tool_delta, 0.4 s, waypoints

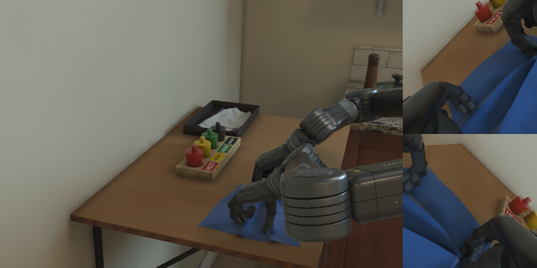R 183 617 1169, -4 100 1, -98 -4 21, 0, tips 16 41 123, 23 55 125, 6 55 125, -10 41 64, -21 40 58. L 128 614 1008, -7 100 5, 82 8 -57, 52, tips 15 -13 124, 24 -79 125, 6 -81 125, -10 -41 64, -22 -39 58. Base. Camera 1531, 0 36 93, 100 -1 0

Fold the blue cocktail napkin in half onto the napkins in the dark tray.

R500500502500500500501t499498501i500499500m500499499r500500501l500500501 L496494503502500500494t500497500i500501500m500503501r500500501l500500501 B500500500
